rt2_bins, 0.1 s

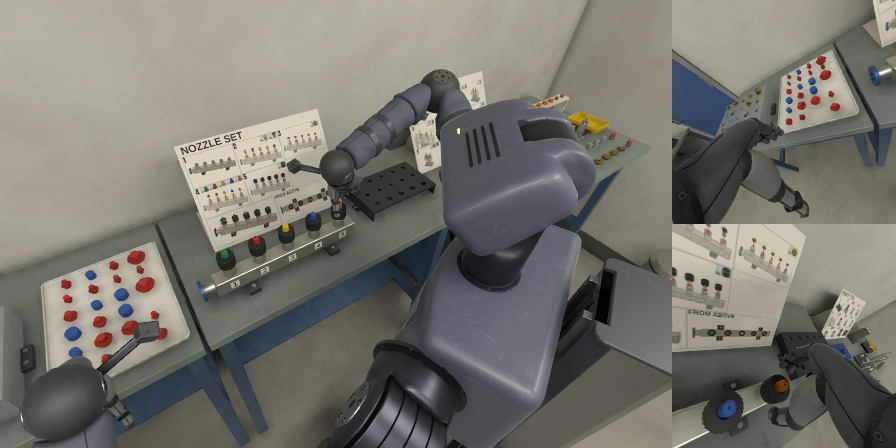R 446 -240 135, 1 0 -100, 37 -93 0, 58, tips 11 10 124, 24 84 125, 6 83 125, -10 41 59, -21 40 53. L 471 389 168, 0 0 -100, -100 0 0, 96, tips 15 12 123, 21 -106 124, 4 -106 125, -13 -107 122, -28 -104 102. Base. Camera 56 360 761, 39 -60 -70, -83 -56 1

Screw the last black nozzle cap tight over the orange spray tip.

0 128 128 138 128 128 141 68 128 128 128 128 128 128 128 128 128 128 128 128 128 128 128 128 128 128 128 128 128 0 128 128 128 128 128 128 128 128 128 128 128 128 128 128 128 128 128 128
